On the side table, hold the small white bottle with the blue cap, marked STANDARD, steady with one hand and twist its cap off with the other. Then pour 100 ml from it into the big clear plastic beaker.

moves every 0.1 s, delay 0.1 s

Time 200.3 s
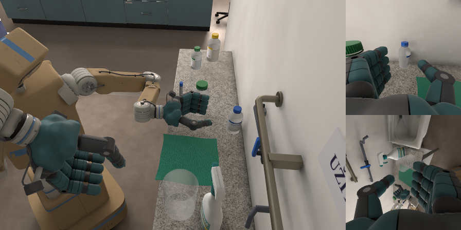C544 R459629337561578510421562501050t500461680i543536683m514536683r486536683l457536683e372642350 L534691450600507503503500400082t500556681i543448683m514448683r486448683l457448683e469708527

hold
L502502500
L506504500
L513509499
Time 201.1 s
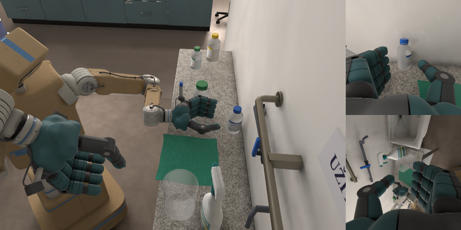C544 R459629337561578510421561501050t500461680i543536683m514536683r486536683l457536683e372642350 L545697449600507504504500400082t500556681i543448683m514448683r486448683l457448683e468712526

L512508499
L505504500
hold
hold
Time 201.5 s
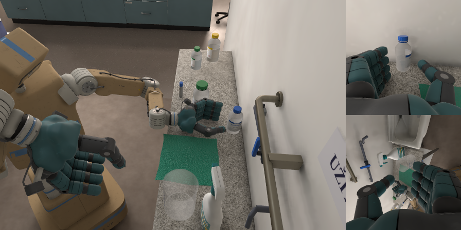C544 R459629337561578510421561501050t500461680i543536683m514536683r486536683l457536683e372642350 L550700448600507503503500400082t500556681i543448683m514448683r486448683l457448683e467715524

hold
L502500500
L506501500
L512502500
L516502501
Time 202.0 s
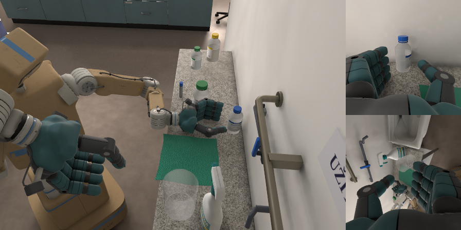C544 R459629337561578510421561501050t500461680i543536683m514536683r486536683l457536683e372642350 L551700448600507503503500400082t500556681i543448683m514448683r486448683l457448683e467715524

L520502501
L522502501t500498500i500503500m500503500r500503500l500503500
L520502500t500495500i500505500m500505500r500505500l500505500
L516501500i500505500m500505500r500505500l500505500
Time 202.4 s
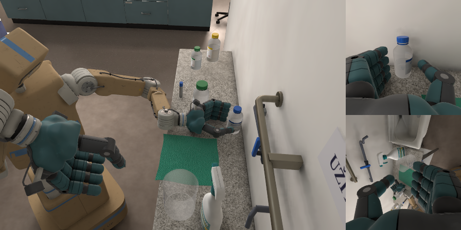C544 R459629337561578510421561501050t500461680i543536683m514536683r486536683l457536683e372642350 L560701449600507504504500400082t500556681i543448683m514448683r486448683l457448683e468714523

L510500500t500495500i500505500m500505500r500505500l500505500
L506500501t500495500i500505500m500505500r500505500l500505500
Lt500495500i500505500m500505500r500505500l500505500
Lt500495500i500505500m500505500r500505500l500505500
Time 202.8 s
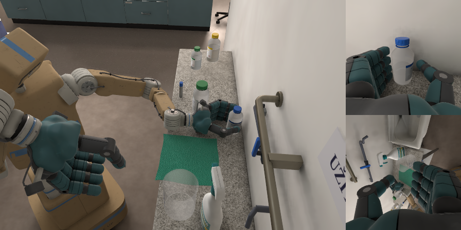C544 R459629337561578510421561501050t500461680i543536683m514536683r486536683l457536683e372642350 L566701449600507503503500400071t500551681i543454684m514454684r486454684l457454684e469714521

L499500500t500495500i500505500m500505500r500505500l500505500
Lt500495500i500505500m500505500r500505500l500505500
Lt500495500i500505500m500505500r500505500l500505500
Lt500495500i500505500m500505500r500505500l500505500
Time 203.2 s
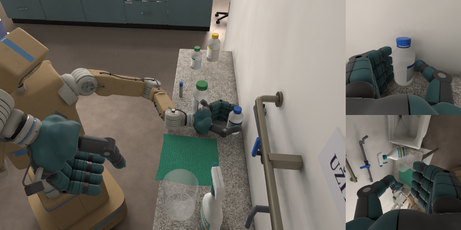C544 R459629337561578510421561501050t500461680i543536683m514536683r486536683l457536683e372642350 L566702449600507503503500400061t500546681i543459684m514459684r486459684l457459684e469714521

Lt500500499i500505500m500505500r500499500l500499500
Li500505500m500501500r500499500l500499500
L499500501i500506500
hold
